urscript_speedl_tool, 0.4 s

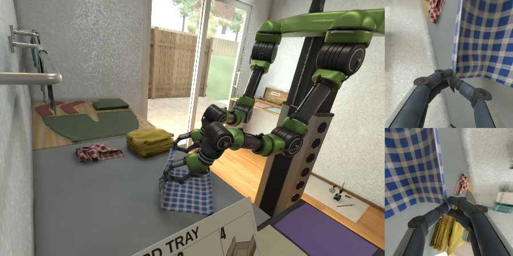R -25 423 832, -85 52 6, -52 -86 4, 0, tips 0 -5 146, 12 6 148, -12 0 146. L -38 424 604, -85 52 6, 52 85 -4, 0, tips 0 5 144, 12 0 147, -12 -4 147. Base. Camera 1382, 4 36 93, 99 -12 0

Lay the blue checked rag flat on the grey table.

speedl(in_tool([0.001, -0.064, -0.027, 0.07, 0.01, 0.01]), a=5) # right
rq_move(255) # right
set_thumb([0.000, 0.000, 0.000]) # right
set_index([0.000, 0.000, 0.000]) # right
set_middle([0.000, 0.000, 0.000]) # right
speedl(in_tool([0.002, 0.062, -0.027, -0.05, 0.00, 0.00]), a=5) # left
rq_move(255) # left
set_thumb([0.000, 0.000, 0.000]) # left
set_index([0.000, 0.000, 0.000]) # left
set_middle([0.000, 0.000, 0.000]) # left
set_base([0.000, 0.000, 0.000])
